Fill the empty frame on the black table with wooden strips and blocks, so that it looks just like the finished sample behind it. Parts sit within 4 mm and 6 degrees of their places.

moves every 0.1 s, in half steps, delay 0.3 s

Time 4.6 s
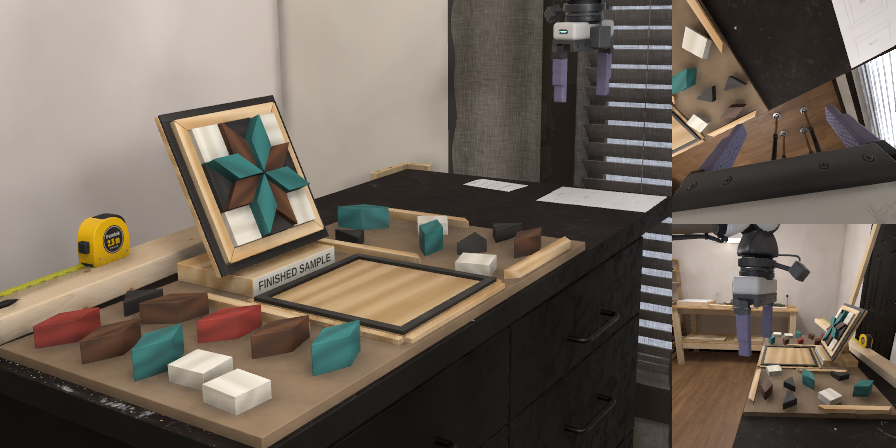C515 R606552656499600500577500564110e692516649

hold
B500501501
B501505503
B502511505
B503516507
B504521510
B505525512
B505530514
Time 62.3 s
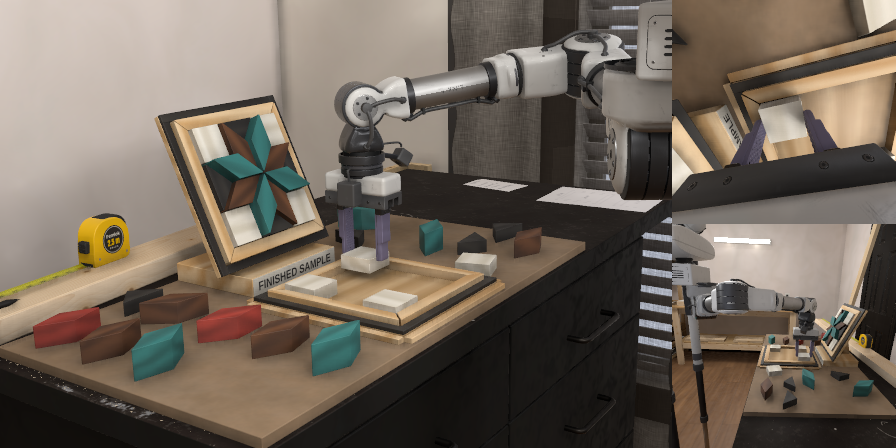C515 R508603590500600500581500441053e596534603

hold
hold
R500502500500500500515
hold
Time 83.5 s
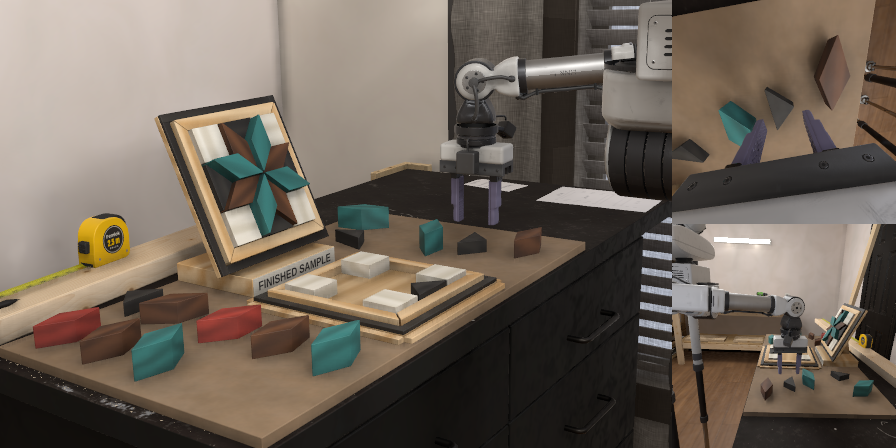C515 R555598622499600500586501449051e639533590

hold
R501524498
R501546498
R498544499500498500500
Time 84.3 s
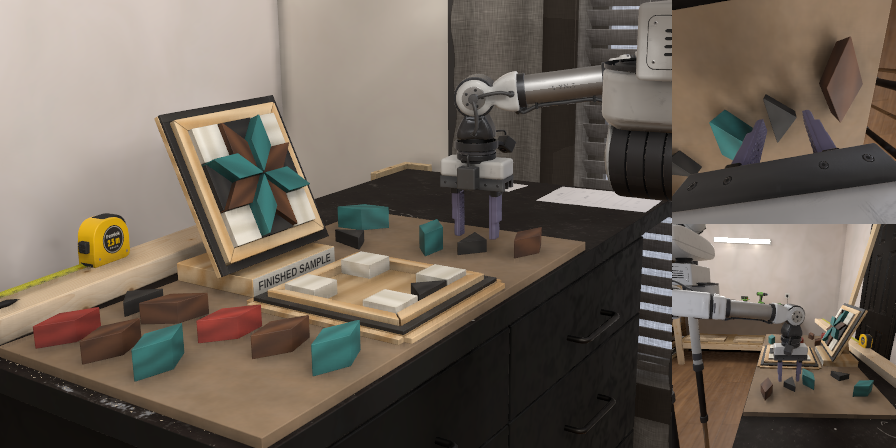C515 R555605622500600500587500450051e639537591

R500500500500500500480
hold
hold
hold
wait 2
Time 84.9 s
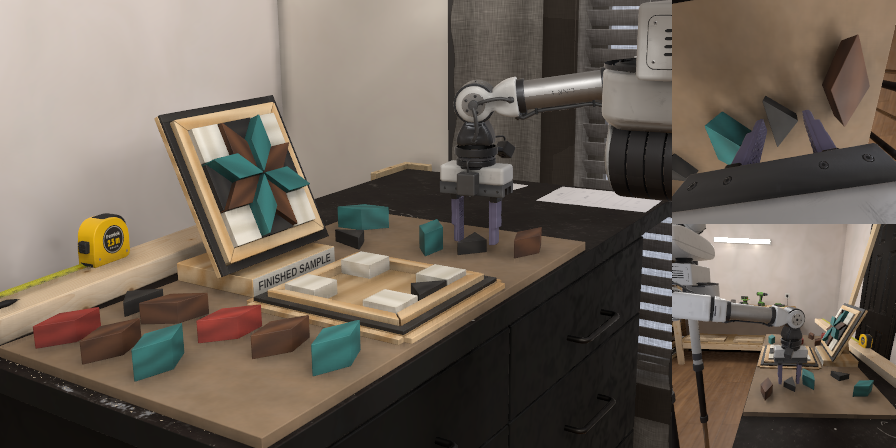C515 R555606622500600500587500450043e639537591

R498488499500500500492
R497466497500502500500
R482450485
R456442467500504500500
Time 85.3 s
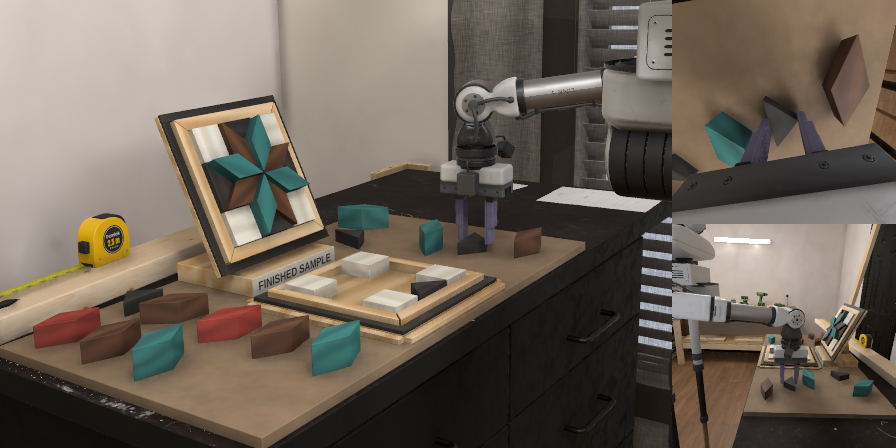C515 R555605622500600500587500450036e639537591

R435450451500504500500
R423466441500504500500
R417482436500504500500
R415490436
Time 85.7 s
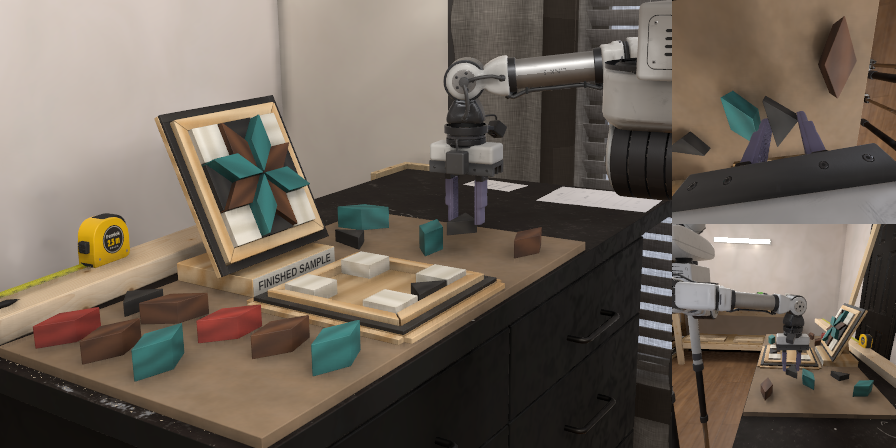C515 R546594615500600500585500448036e633531593

R415496436499502502500
R415502434499504502500
R417506434
R417508436500502500500
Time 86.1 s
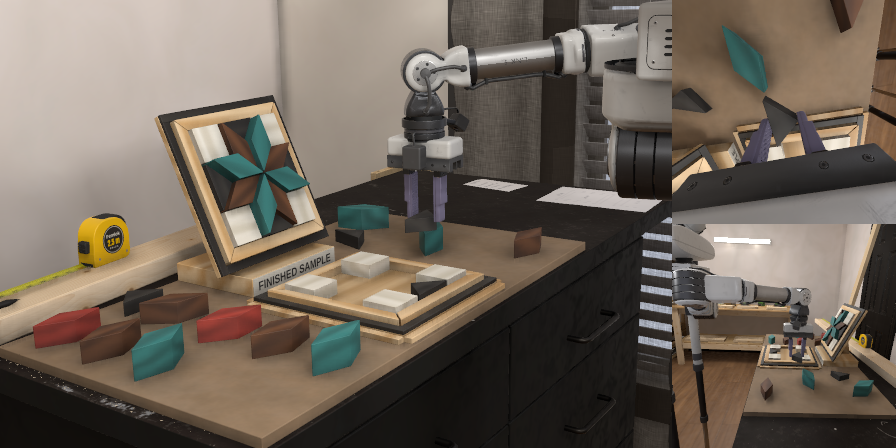C515 R526591600500600500584500445036e617527598

R415510436500504500500
R415514436
R427516444499504502500
R445514457499504502500
